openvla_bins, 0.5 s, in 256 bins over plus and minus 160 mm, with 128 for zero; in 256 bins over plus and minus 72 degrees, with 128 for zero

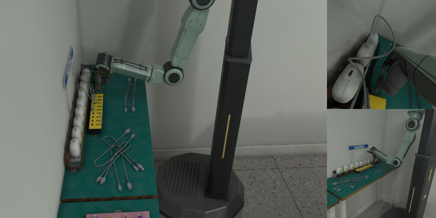R -343 -112 2085, -21 81 55, 6 -55 83, 8, tips 23 37 129, 24 76 130, 8 53 89, -13 49 80. Base. Camera 1114, 4 -83 -56

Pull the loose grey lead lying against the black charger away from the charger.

124 147 141 128 134 132 17 128 128 128 128 128 128 128 128 128 128 128 128 128 128 128
